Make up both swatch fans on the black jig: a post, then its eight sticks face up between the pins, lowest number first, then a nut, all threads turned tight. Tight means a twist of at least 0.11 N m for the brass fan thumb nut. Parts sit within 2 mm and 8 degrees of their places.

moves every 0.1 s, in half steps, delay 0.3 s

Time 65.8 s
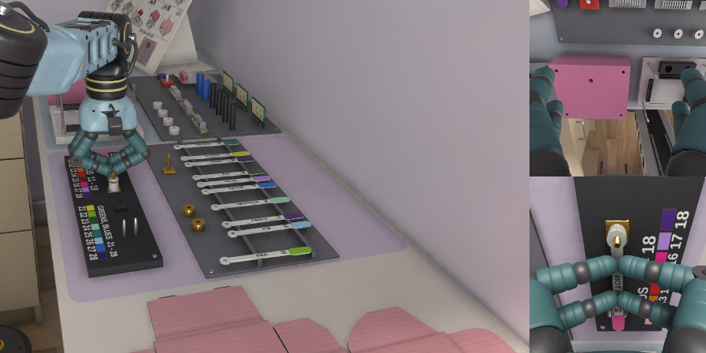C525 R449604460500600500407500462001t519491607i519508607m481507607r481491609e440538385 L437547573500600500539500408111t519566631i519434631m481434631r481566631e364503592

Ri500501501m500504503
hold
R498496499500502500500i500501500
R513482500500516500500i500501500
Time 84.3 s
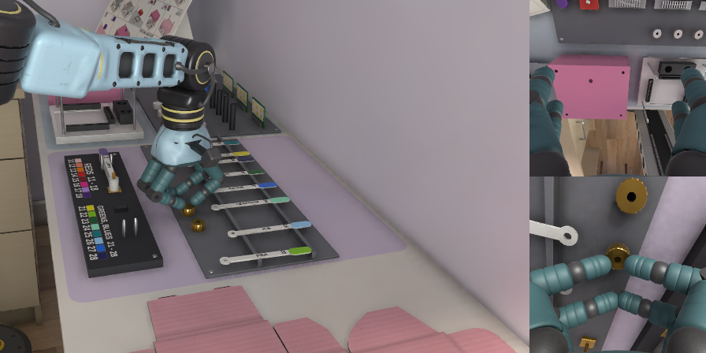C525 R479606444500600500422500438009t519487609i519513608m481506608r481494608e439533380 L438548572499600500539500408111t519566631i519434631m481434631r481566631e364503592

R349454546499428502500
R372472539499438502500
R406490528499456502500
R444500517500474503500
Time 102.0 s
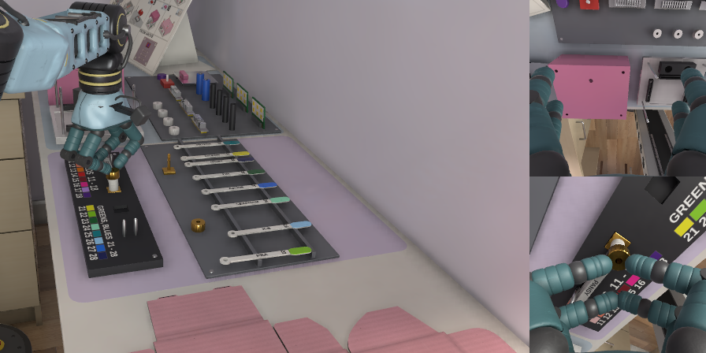C525 R449599455500600500435500424009t519488609i519514609m481506608r481494608e437537379 L438547573500600500539500408111t519566631i519434631m481434631r481566631e364503592

R523502503501662498500
R522502497501664498500
R522500492503666500500
R521500486503666500500
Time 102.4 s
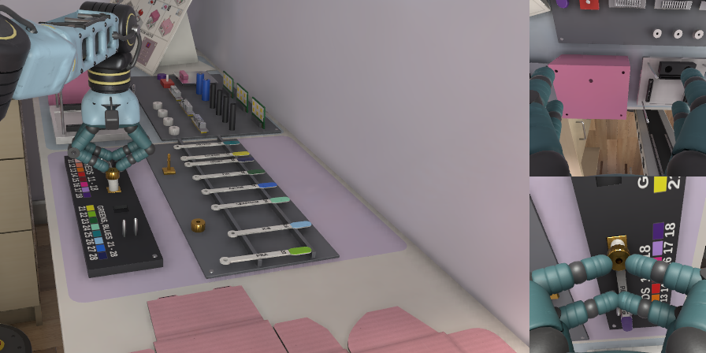C525 R452599456500600499400500495009t519488609i519514609m481506608r481494608e437539381 L438548573500600500539500408111t519566631i519434631m481434631r481566631e364503592

R516502482501666498500
R512502479500664500500
R507502475500664500500
R503502474501664498500
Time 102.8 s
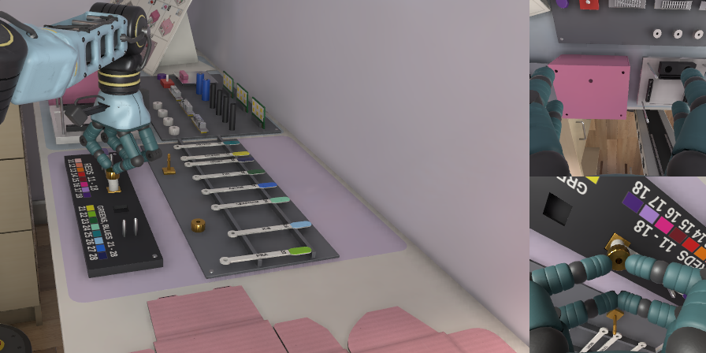C525 R456599454500600500442500581009t519488609i519514609m481506608r481494608e436540381 L438547572500600500539500408111t519566631i519434631m481434631r481566631e364503592

R498502473501666498500e484498482
R491502475501666498500e485494480
R486502476500666500500e484498482
R482502481500664500500e484500482
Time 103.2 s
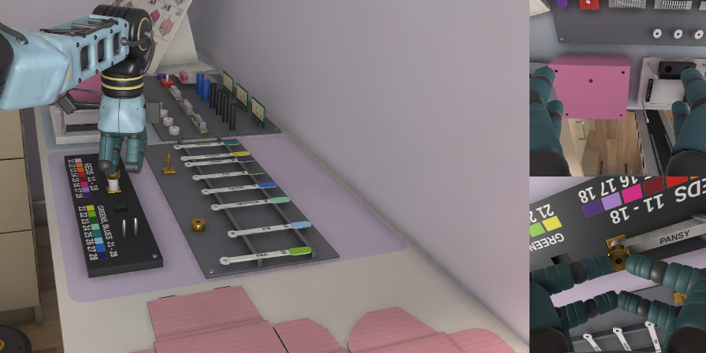C525 R457599451500600500515500599009t519488609i519514609m481506608r481494608e433541378 L438547573500600500539500408111t519566631i519434631m481434631r481566631e364503592

R478502485500664500500
R476502489500664500500
R474502495500664500500
R473502499500666500500
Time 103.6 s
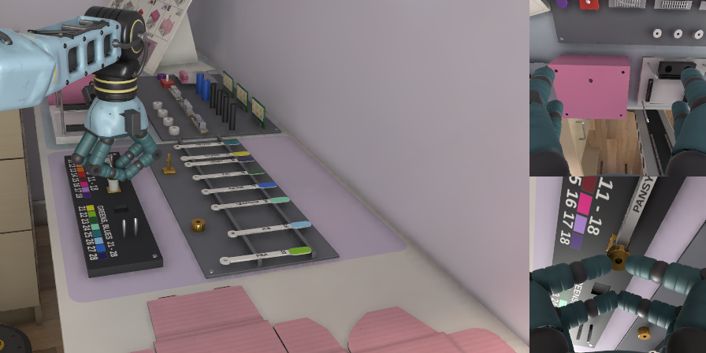C525 R455600448500600500586500551009t519488609i519514609m481506608r481494608e431540375 L437547573500600500539500408111t519566631i519434631m481434631r481566631e364503592

R473502505500666500500
R477502510500666500500
R479502514500662500500
R484502518500656500500
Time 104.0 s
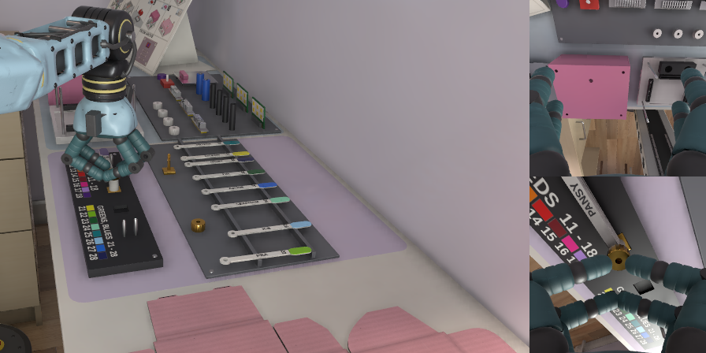C525 R451600447500600500594500465009t519488609i519514609m481506608r481494608e429542374 L437548573500600500539500408111t519566631i519434631m481434631r481566631e364503592

R488502519500644500500e499530520
R493502515500618500500
R496502512500590500500
R497502508500556500500
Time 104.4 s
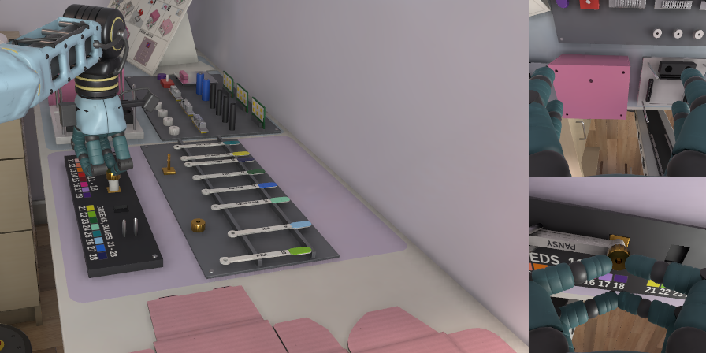C525 R448600450500600500536500407009t519488609i519514609m481506608r481494608e428547376 L437548573500600500539500408111t519566631i519434631m481434631r481566631e364503592

hold
hold
hold
hold
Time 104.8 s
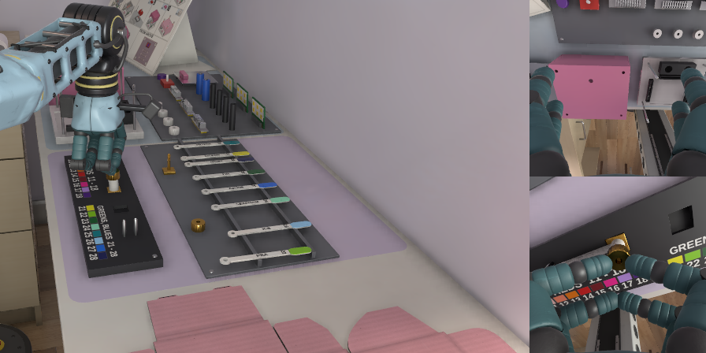C525 R448600452500600500497500400009t519488609i519514609m481506608r481494608e428549378 L438547573500600500539500408111t519566631i519434631m481434631r481566631e364503592

hold
R498502493500482500500t500504498i500494496m500497498r500503498
R497502490500460500500t500501499i500498499m500499499r500501499
R500502484500426500500t500499500i500501500m500501500r500499500
R502502481500396500500t500497500i500504500m500503500r500497500
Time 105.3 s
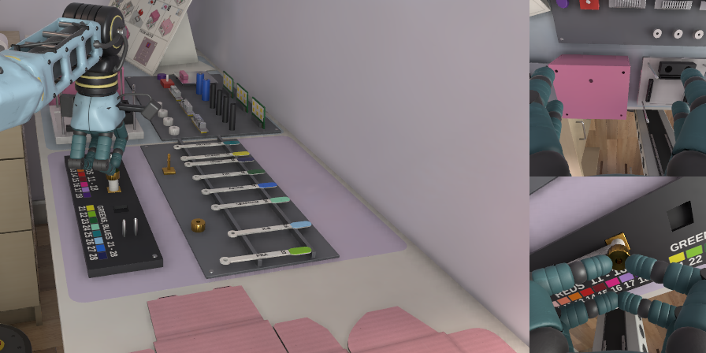C525 R448600452500600500496500400009t519488609i519514609m481506608r481494608e428550378 L438547573500600500539500408111t519566631i519434631m481434631r481566631e364503592

R506502479499370502500t500494500i500506500m500505500r500495500
R512500479499352502500t500492500m500510500r500490500
R518500481500342500500t500495501i500502500m500509501r500491501
R521498483500338500500t500499501
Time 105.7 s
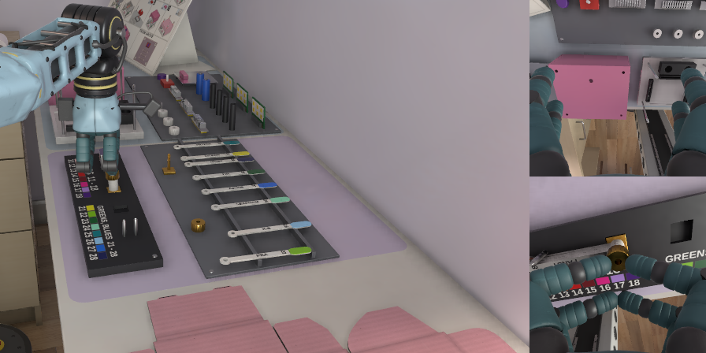C525 R448600450501600500534500406013t519487608i519515609m481508608r481492608e428546376 L438548573500600500539500408111t519566631i519434631m481434631r481566631e364503592

R521498489500336500500
R522498495500336500500t500501500
R524498501500336500500m500501500
R523500506500336500500
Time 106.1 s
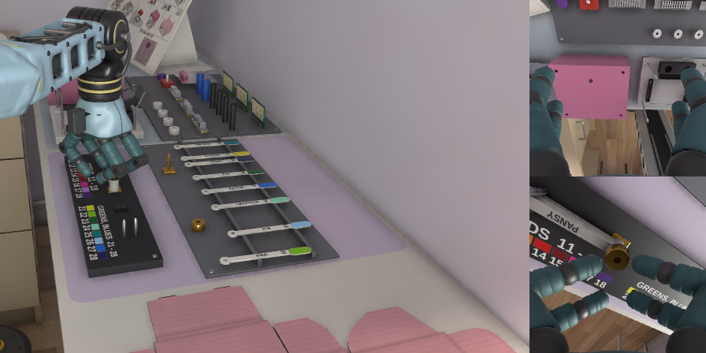C525 R451600447500600500593500463022t519481610i519519609m481517609r481483609e429542374 L438547572500600500539500408111t519566631i519434631m481434631r481566631e364503592

R521498512498336499500
R518498516498336499500e522494520
R514498521500336500500
R509498525500336500500
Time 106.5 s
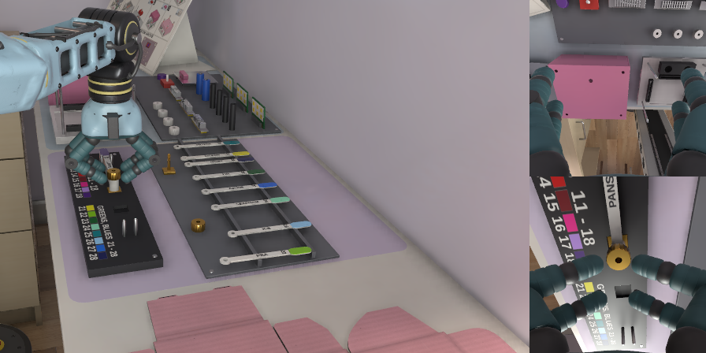C525 R455600447500600500587500548021t519482609i519519609m481518609r481482609e431541375 L438547572500600500539500408111t519566631i519434631m481434631r481566631e364503592

R503500525500336500500
R497500526500334500500
R491500524498336499500
R487498523498336499500
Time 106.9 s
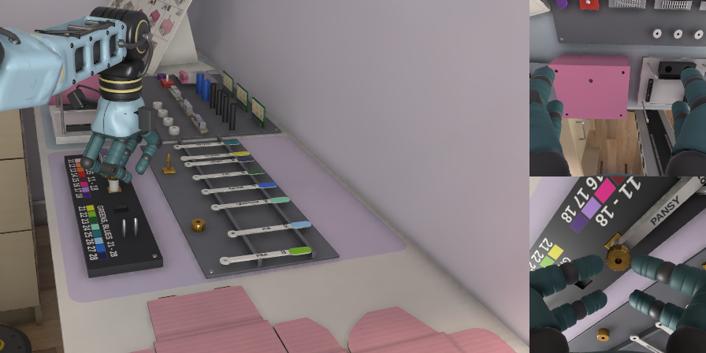C525 R457600451500600500507500600021t519482609i519519609m481518609r481482609e434540378 L438547573500600500539500408111t519566631i519434631m481434631r481566631e364503592

R481498518500336500500
R478498515500336500500
R474498510500336500500
R473498505500336500500
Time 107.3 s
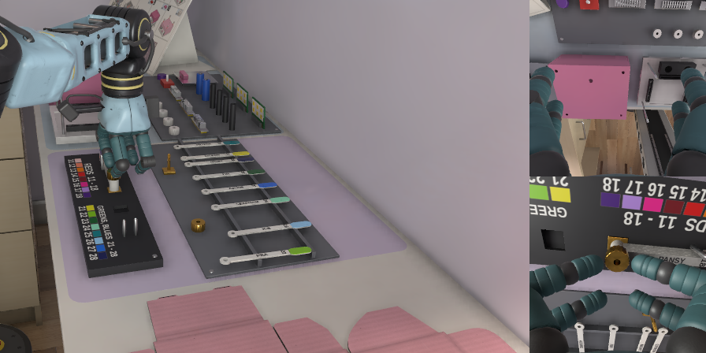C525 R456600454500600500435500576021t519482609i519519609m481518609r481482609e436540381 L438547573500600500539500408111t519566631i519434631m481434631r481566631e364503592

R473498499500336500500
R472500493500336500500
R476500489500344500500
R480500484500356500500t500505500i500495500m500495500r500505500e498478486
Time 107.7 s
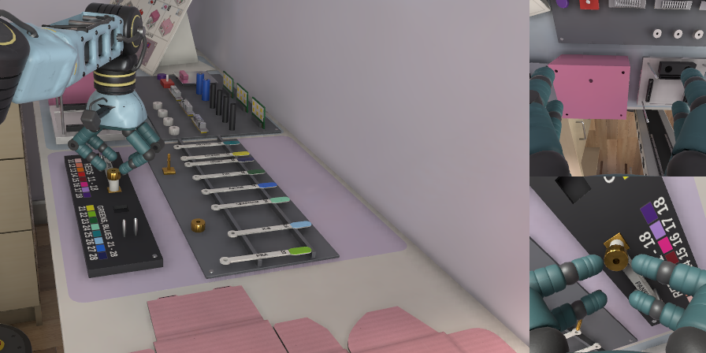C525 R452600456500600500400500497021t519482609i519519609m481518609r481482609e437539381 L438547573500600500539500408111t519566631i519434631m481434631r481566631e364503592

R486500486500384500500
R489498489500412500500t500505500i500495500m500495500r500505500
R493498492500446500500t500500499i500495500m500495500r500505500
R495500496500470500500t500499500i500495500m500495500r500505500
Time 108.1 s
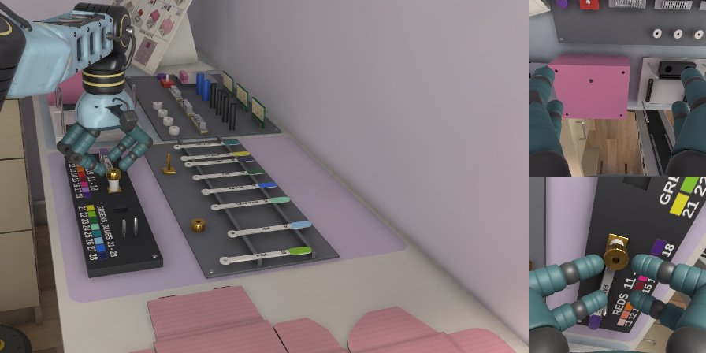C525 R449600454500600500435500424017t519484609i519517609m481516609r481484609e437536379 L438548573500600500539500408111t519566631i519434631m481434631r481566631e364503592

R497500498i500499500m500495500r500505500
Ri500501500m500495500r500505500
Rm500495500r500505500
Rt500501499i500498499m500500499r500501499
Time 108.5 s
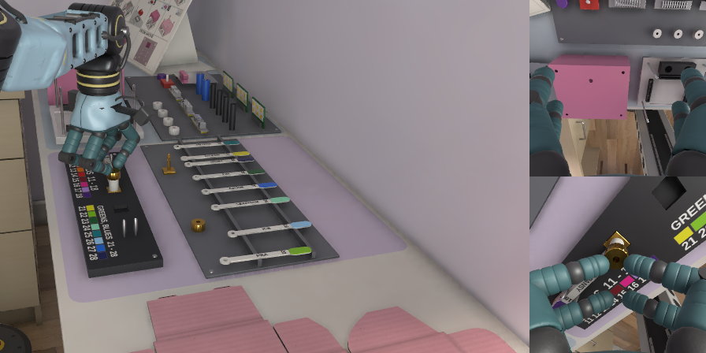C525 R448600453500600500461500408010t519485609i519511609m481510609r481490609e436535378 L438547572500600500539500408111t519566631i519434631m481434631r481566631e364503592

R500500500500504500500t500503498i500495497m500498497r500502497
R500500503500518500500
R503500505500540500500t500503499i500495498m500497498r500503498
R505500509500572500500t500503498i500495497m500497498r500503498
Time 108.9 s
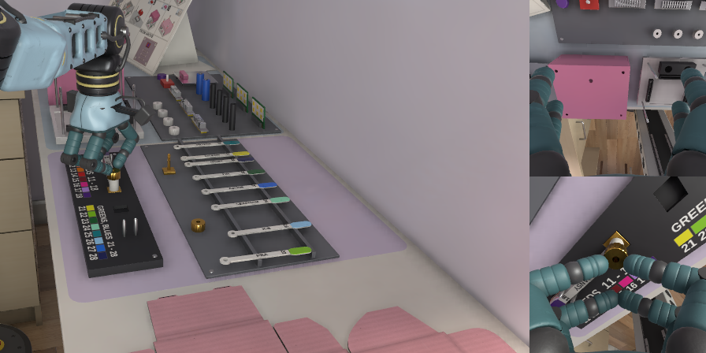C525 R448600453500600500462500408010t519486609i519512609m481507609r481493609e436535378 L438548573500600500539500408111t519566631i519434631m481434631r481566631e364503592

R510500513500602500500t500504498i500494497m500496498r500504498
R514500514500628500500i500493496m500496497r500504497
R521500512500646500500
R524500509501656498500
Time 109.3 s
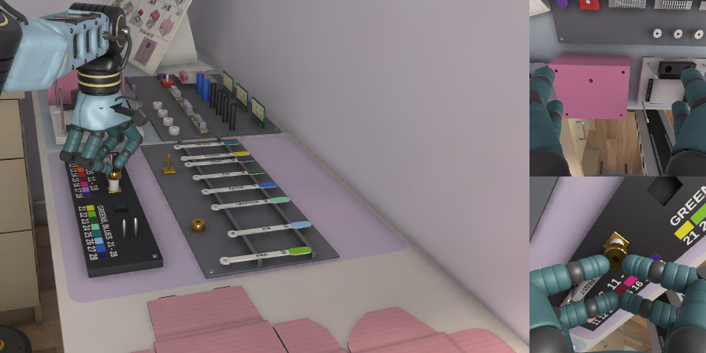C525 R449600454500600500441500419009t519486609i519511609m481507608r481494608e437536379 L437547573500600500539500408111t519566631i519434631m481434631r481566631e364503592

R526500503501662498500
R528500497501664498500
R526502490500664500500e497506500
R524502486500664500500
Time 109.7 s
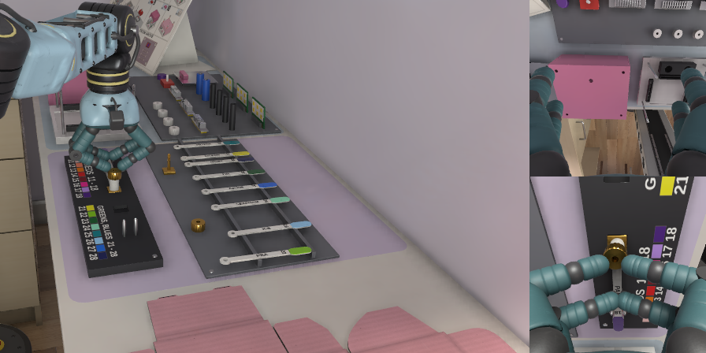C525 R452600456500600500401500484009t519486609i519511608m481506607r481494607e437539381 L437547573500600500539500408111t519566631i519434631m481434631r481566631e364503592

R519502479500664500500
R514502476501664498500
R510500472501664498500
R504500470501664498500
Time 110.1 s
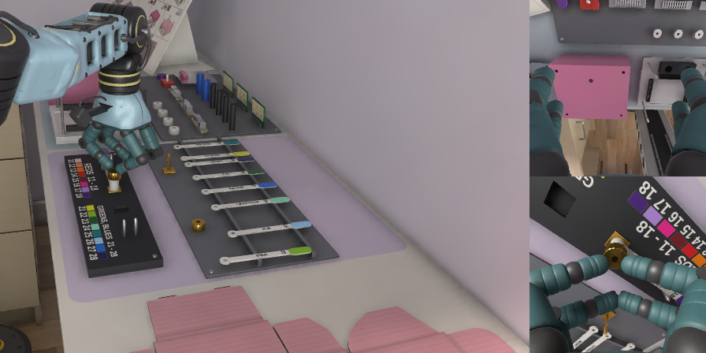C525 R456600455500600500425500566009t519486609i519511608m481506607r481494607e436540381 L437547573500600500539500408111t519566631i519434631m481434631r481566631e364503592

R498500470501664498500
R490502471500664500500
R484502475500664500500
R479502478500664500500e485496480
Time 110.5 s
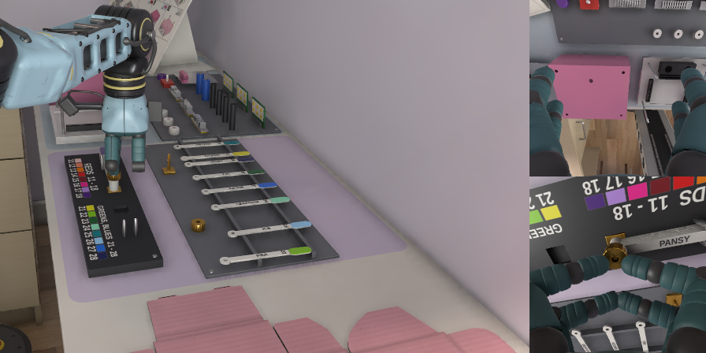C525 R458600451500600500504500600009t519486609i519511609m481506607r481494607e434541378 L438548573500600500539500408111t519566631i519434631m481434631r481566631e364503592

R475502483501664498500e485498483
R473502489501664498500
R469500494500664500500
R470502499502664501500
